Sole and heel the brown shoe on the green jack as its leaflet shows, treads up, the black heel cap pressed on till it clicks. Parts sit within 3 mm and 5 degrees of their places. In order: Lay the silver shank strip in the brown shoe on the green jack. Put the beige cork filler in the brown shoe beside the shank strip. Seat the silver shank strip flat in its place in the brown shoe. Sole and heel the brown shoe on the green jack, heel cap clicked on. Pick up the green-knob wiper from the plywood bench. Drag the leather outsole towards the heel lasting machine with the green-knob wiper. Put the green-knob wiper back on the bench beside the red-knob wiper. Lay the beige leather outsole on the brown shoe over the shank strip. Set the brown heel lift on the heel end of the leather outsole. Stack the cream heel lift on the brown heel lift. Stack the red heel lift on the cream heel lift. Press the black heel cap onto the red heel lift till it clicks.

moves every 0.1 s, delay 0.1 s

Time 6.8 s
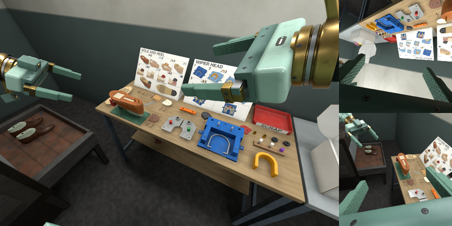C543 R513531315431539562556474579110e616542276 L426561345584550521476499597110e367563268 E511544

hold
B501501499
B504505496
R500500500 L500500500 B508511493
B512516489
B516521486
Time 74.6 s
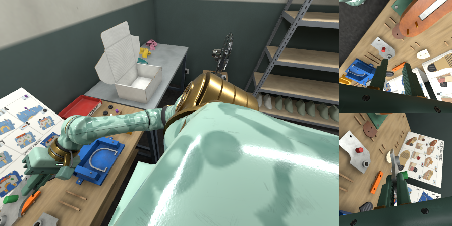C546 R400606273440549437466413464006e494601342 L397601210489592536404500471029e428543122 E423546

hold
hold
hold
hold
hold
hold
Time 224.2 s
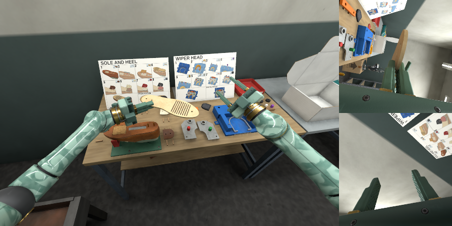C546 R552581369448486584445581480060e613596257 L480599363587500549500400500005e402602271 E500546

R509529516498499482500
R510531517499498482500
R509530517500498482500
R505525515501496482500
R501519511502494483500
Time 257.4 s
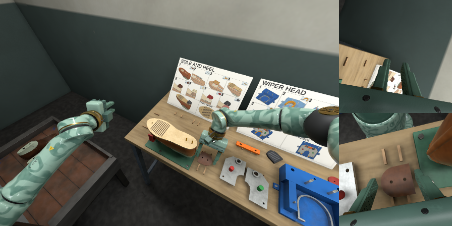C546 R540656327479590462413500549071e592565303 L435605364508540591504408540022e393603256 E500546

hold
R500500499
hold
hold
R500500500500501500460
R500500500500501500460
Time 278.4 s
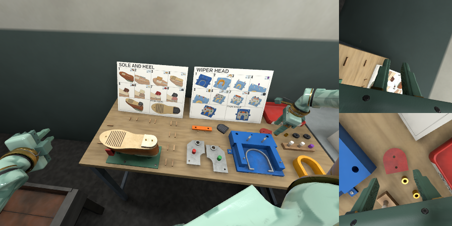C546 R638647366490599507551500586065e615553307 L388605327471540587487408538022e394604211 E476546

R501522501500501500500
R500521501500501500500
R500516501
R500511501
R499507500
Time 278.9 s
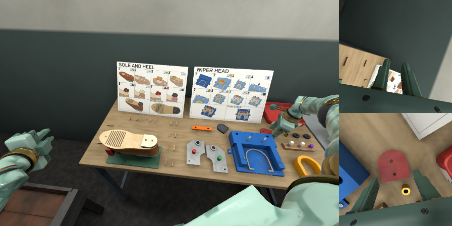C546 R638657366489599506552500585065e608565312 L388605327471540587487409538022e394604211 E476546

R499505500
hold
hold
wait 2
R500499500500500500460
R500499500500500500460
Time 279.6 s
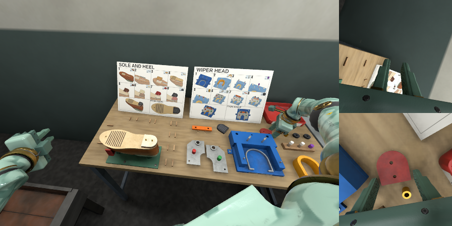C546 R638659366490599506552500585065e605569313 L388605327471540587487408538022e394604211 E476546

R500500499500500500460
R500500499500500500490
R500499500500500500490
R500497500500500500490
R500494500
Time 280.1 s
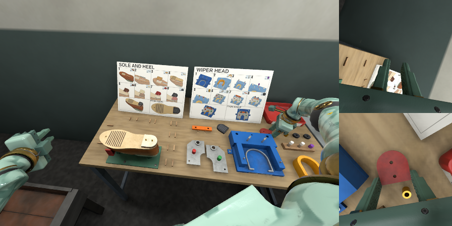C546 R638659366490599506552500585056e605569313 L388605327471540587487408538022e394604211 E476546

R500485499
R500476499
R499470499
R497469499500502501500
R491472498499505501500
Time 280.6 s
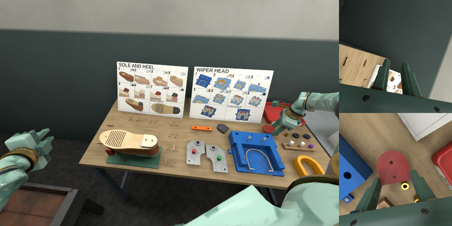C546 R638651367490599507552500585056e613556309 L388605327470540587487408538022e394604211 E476546

R482476498499508500500
R470481497500514500500
R459484496500519500500
R451487495500523500500
R447488495500526500500
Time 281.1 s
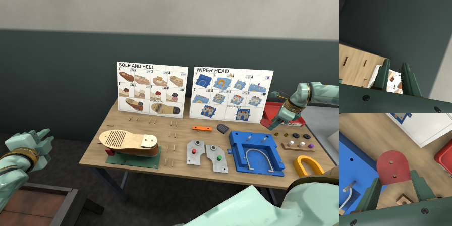C546 R625637365491599509569500572056e622547297 L388605327470540587487408538022e394604211 E476546

R445489495499527500500
R444489495499526500500
R445488494500526500500
R445488494500527500500
R445488494500527501500
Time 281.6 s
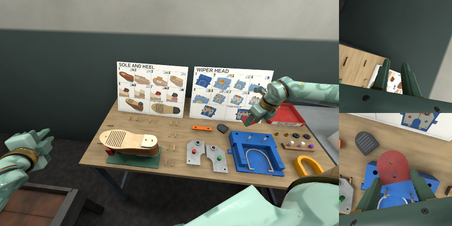C546 R598631363496599511594499535056e624546295 L388605327470540587487408538022e394604211 E476546

R444488494500527501500
R445489494499527500500
R445490494499527500500
R444491494500527500500
R444491494500527500500
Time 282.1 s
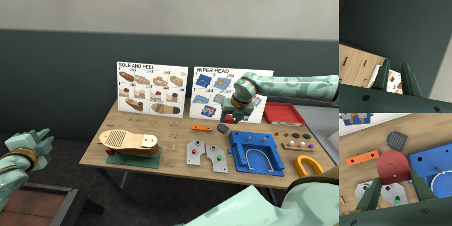C546 R564624359503599511598500479056e615546308 L388605327470540587487409538022e394604211 E476546

R444491493500527500500e463498535
R444492493500527500500
R444493494500527500500
R443494493500527500500
R443495493500527500500
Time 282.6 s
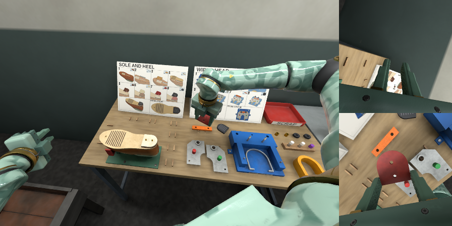C546 R533619355508599509575499434056e594546326 L388605327470540587487409538022e394604211 E476546

R444496493501527501500
R444497492501527501500
R443497493500527500500
R443498493500527500500
R444498492501527501500
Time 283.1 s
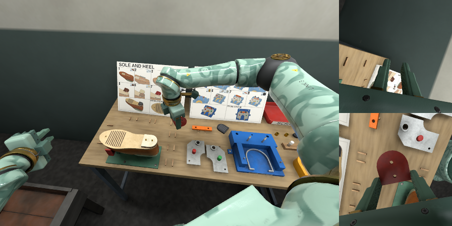C546 R501617351512599503531499405056e565550337 L388605327470540587487409538022e394604211 E476546

R451499493501523501500
R459500494500519500500
R471500497501514501500
R483500498501508501500
R493500499500503501500
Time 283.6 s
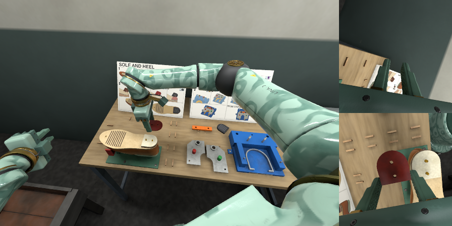C546 R477617348512599499491500400056e541554336 L388605327470540587487409538022e394603211 E476546

R499499500500501500500
hold
hold
R501500500
hold
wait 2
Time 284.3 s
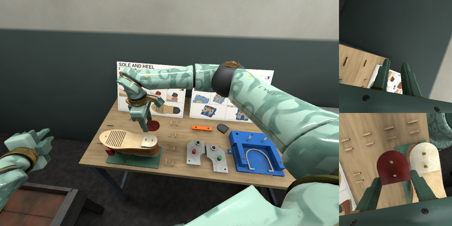C546 R475617348512599498488500401056e539554336 L388605327471540587487408538022e394603211 E476546

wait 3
R500499495
R499499491
R498499484
R498499478
R497499476501500500500
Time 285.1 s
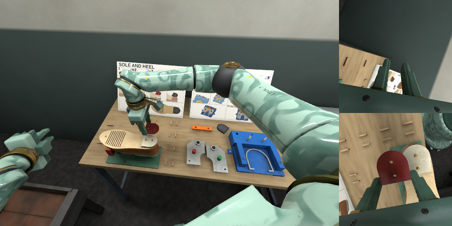C546 R474617342512599499488500401056e540554336 L388605327471540587487408538022e394603211 E476546

R497499476
R498501480500499499500
R498502487
R499504493
R500505497
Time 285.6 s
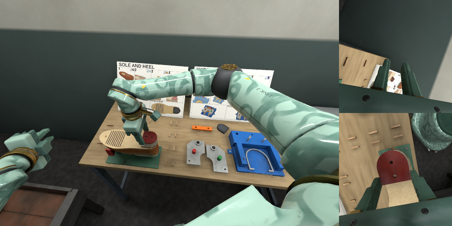C546 R473618332512599500488501401056e538556335 L388605327471540587487408538022e394603211 E476546

R500506500
R500506500
R500505500
R501503500
hold
